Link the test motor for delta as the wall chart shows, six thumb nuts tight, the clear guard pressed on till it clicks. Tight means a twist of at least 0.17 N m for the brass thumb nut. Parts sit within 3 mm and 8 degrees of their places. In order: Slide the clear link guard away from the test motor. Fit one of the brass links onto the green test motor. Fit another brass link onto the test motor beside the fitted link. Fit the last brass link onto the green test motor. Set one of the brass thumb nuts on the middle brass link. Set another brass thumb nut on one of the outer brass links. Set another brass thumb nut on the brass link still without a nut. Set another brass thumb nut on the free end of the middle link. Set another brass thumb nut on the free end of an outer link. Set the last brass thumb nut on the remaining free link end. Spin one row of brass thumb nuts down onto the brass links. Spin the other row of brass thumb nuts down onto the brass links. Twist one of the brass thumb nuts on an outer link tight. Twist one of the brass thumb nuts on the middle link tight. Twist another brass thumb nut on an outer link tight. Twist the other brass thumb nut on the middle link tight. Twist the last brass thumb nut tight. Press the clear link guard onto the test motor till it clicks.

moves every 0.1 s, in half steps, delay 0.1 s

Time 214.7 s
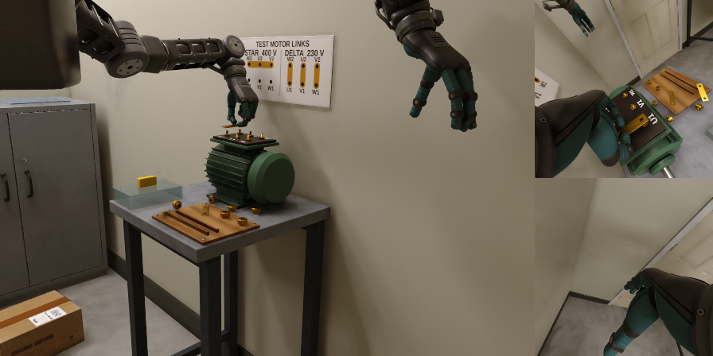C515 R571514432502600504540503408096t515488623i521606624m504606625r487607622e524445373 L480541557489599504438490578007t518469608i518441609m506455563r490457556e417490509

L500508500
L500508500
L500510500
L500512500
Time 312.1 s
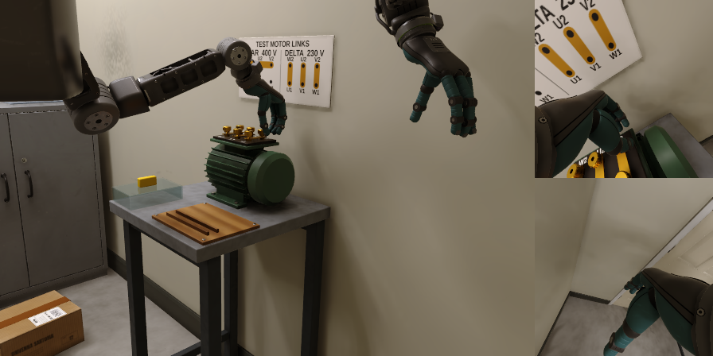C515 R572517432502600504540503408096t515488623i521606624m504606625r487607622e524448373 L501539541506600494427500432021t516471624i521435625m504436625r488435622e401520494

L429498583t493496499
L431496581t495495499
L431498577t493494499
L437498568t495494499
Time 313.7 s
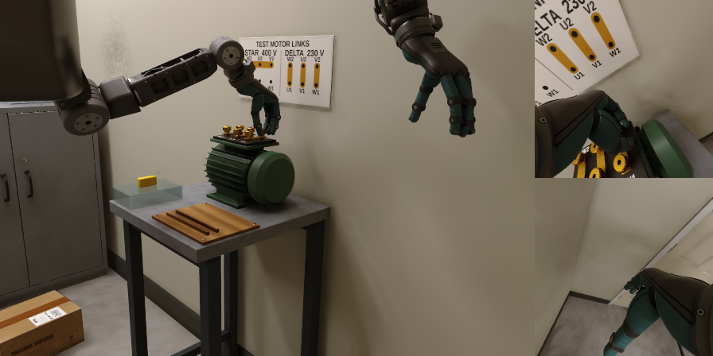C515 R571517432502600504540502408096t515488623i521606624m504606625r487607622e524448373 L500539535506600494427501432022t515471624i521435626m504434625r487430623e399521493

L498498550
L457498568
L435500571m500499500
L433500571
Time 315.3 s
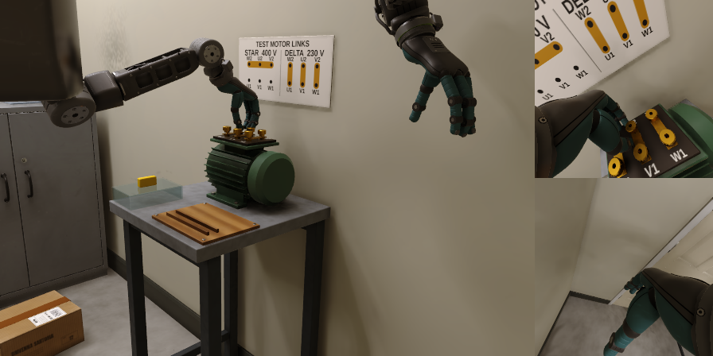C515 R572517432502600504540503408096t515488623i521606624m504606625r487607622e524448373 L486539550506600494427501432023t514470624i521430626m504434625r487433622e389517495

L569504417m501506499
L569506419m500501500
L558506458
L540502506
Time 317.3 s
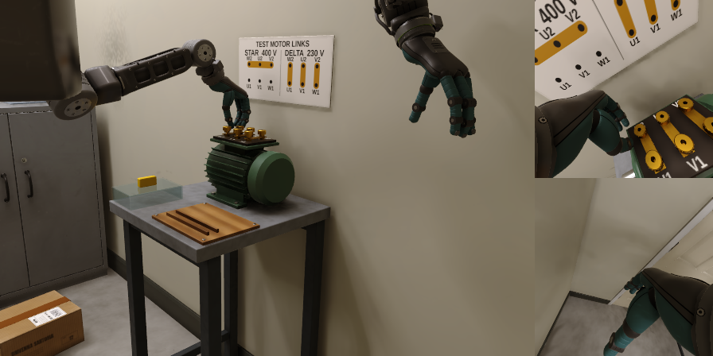C515 R571517432502600504540503408096t515488623i521606624m504606625r487607622e524448373 L477539565506600494427500432021t515471624i521435625m504435625r488435622e388513497

L544502434
L569502423i500503500
L573506415i500508499
L569506415i500502500
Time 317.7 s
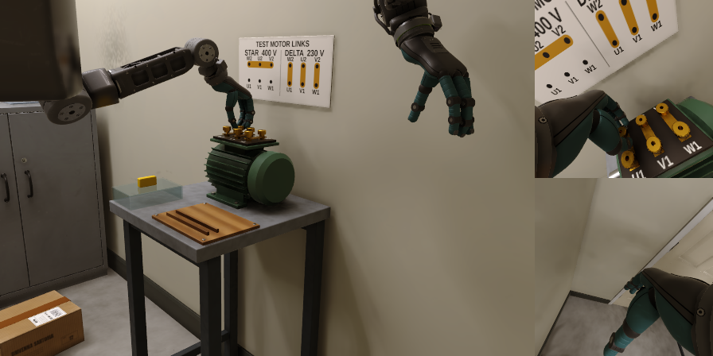C515 R571517433502600504540503409096t515488623i521606624m504606625r487607622e524448373 L483538554506600495427501432023t514470624i521433625m503431626r487433622e387516495

L567504419i500506499
L569504419i500501500m501506498
L569506421
L558506458
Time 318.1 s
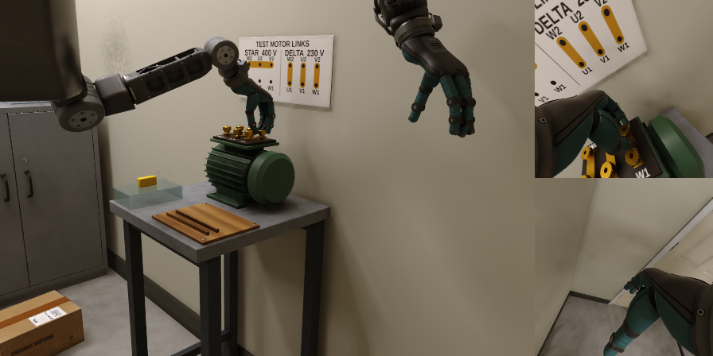C515 R571517432502600504540503408096t515488623i521606624m504606625r487607622e524448373 L497539539506600495427501432023t515470624i521433626m503430627r487434622e396520494

L538502507m500501500
L496498550t500501500
L457498568
L435500573
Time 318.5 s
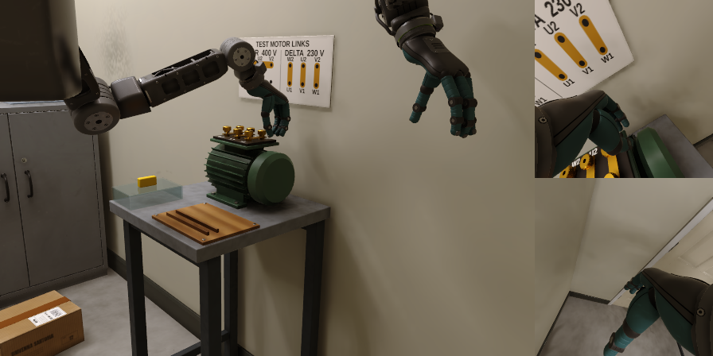C515 R572517432502600504540502408096t515488623i521606624m504606625r487607622e524448373 L504539537506600494427500432021t515471624i521435626m504435625r488435622e402520494

L433500571
L429498583t494496500
L433496581t496495499
L433498577t493494499
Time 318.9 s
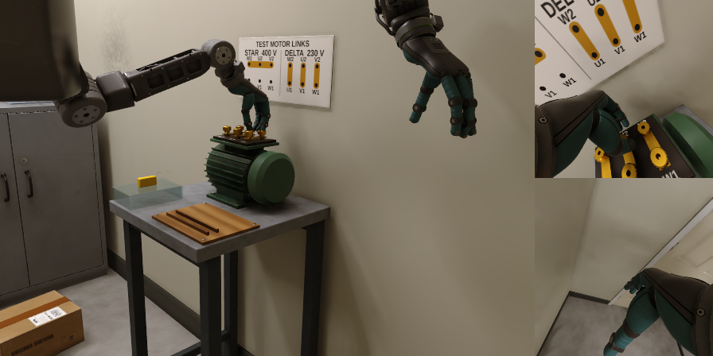C515 R571517432502600504540503408096t515488623i521606624m504606625r487607622e524448373 L490539552506600493426500432027t521477625i521435626m504435625r488435622e394516496

L437498568t495494499
L443500532
L460498494t494491498
L504502452t500498500
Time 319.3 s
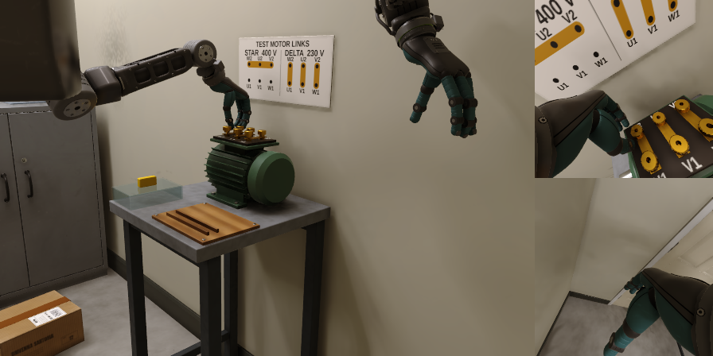C515 R571517432502600504540503408096t515488623i521606624m504606625r487607622e524448373 L477539564506600494427500432022t515473625i521435626m504435625r488435622e387513497

L545504430t501500500
L569502421
L571506415t502502500i501507498
L569506415i500502499
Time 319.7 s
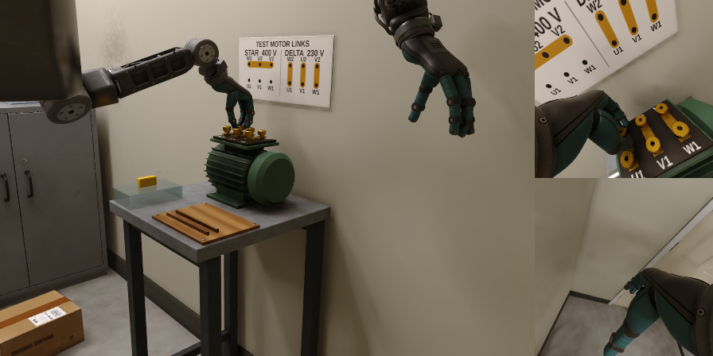C515 R571517433502600504540503409096t515488623i521606624m504606625r487607622e524448373 L483538554506600495427501432023t514470624i521434626m504431626r487433622e387516495

L569506417
L569504417t500501500i500501500m501506498
L569504421
L559504460
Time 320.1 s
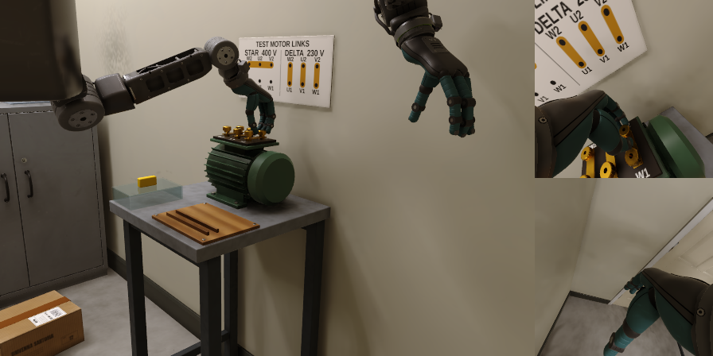C515 R571517432502600504540503408096t515488623i521606624m504606625r487607622e524448373 L497539539506600495427501432023t515470624i521433625m504430627r487434622e395519494

L540504506
L496500548
L457498568m500499500
L435500571
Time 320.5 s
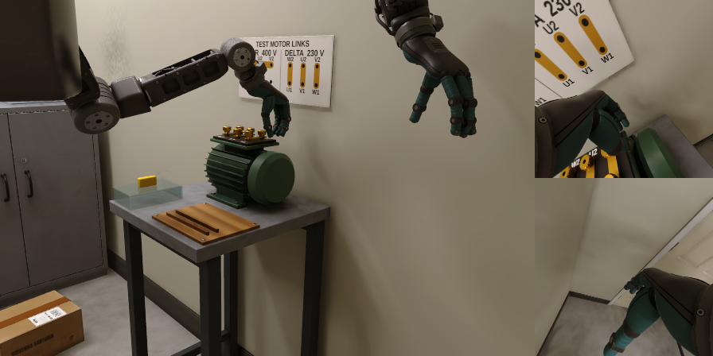C515 R572517432502600504540502408096t515488623i521606624m504606625r487607622e524448373 L504539537506600494426500432021t515471624i521435625m504436625r488435622e402519494

L433500571
L429498583t493496499
L431496583t495495499
L431498577t493494499
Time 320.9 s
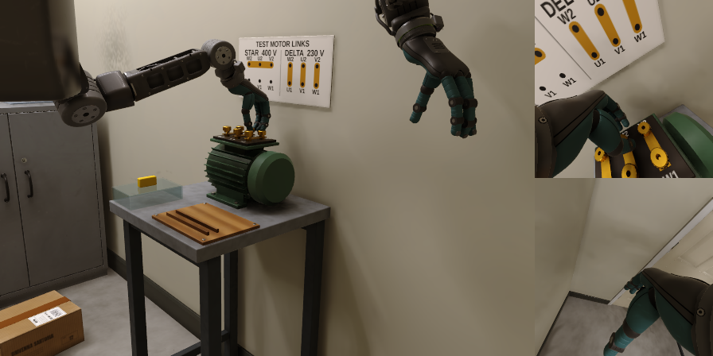C515 R571517432502600504540503408096t515488623i521606624m504606625r487607622e524448373 L491539552506600493426500432027t522476625i521435625m504435625r488435622e394516497

L437498568t495494499
L443498532
L462498491t494492498
L504502450t499498500
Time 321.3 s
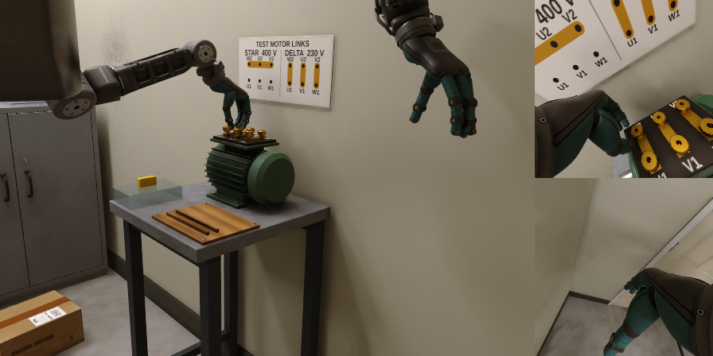C515 R571517432502600504540503408096t515488623i521606624m504606625r487607622e524448373 L477539564506600493427500432023t515472624i521435625m504435625r488435622e387512498

L545504430t501500500
L569502423
L573506415i500507499m500502500
L569506413
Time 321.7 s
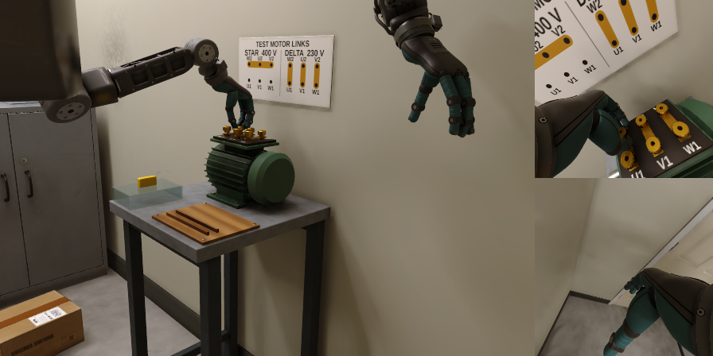C515 R571517433502600504540503409096t515488623i521606624m504606625r487607622e524448373 L483538554506600495427501432023t514470624i521434626m504431626r487433622e387515496

L567506417
L569504419i500501500
L569504419i501504499
L558504458
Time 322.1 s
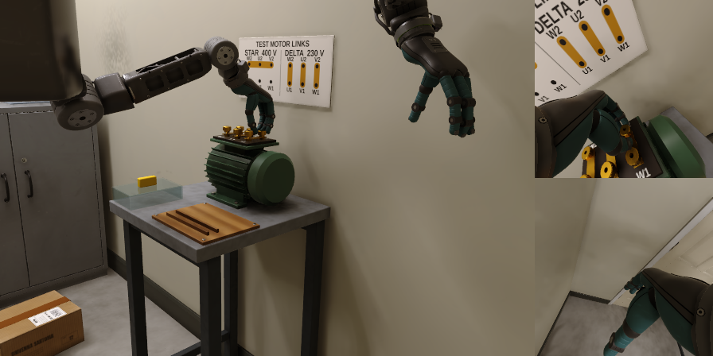C515 R571517432502600504540503408096t515488623i521606624m504606625r487607622e524448373 L497539539506600495427501432023t515470624i520433626m504430627r487434622e395519494

L540504504
L498500550
L457498568
L435500571
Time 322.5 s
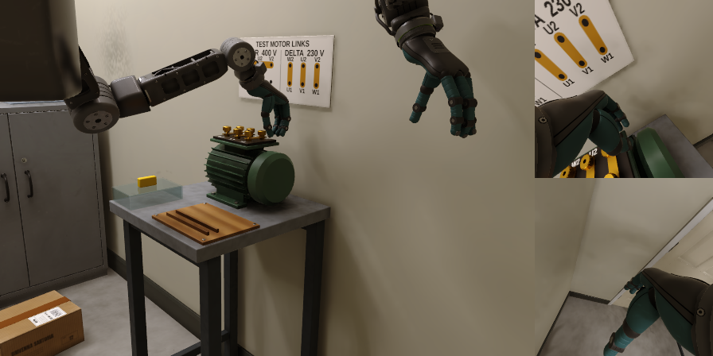C515 R572517432502600504540502408096t515488623i521606624m504606625r487607622e524448373 L504539538506600494427500432021t515471624i521435625m504435625r488435622e402519495

L433500571
L427498583t490498500
L427494589t492494499
L431498579t493495499
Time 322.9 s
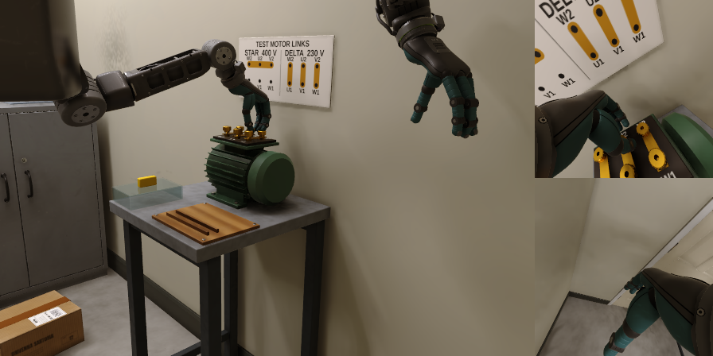C515 R571517431502600504540503408096t515488623i521606624m504606625r487607622e524448373 L491539552506600493426500432026t521476625i521435625m504435625r488435622e393515497

L438500564t496495499
L443500530
L458496496t492491499
L504500454t499498500
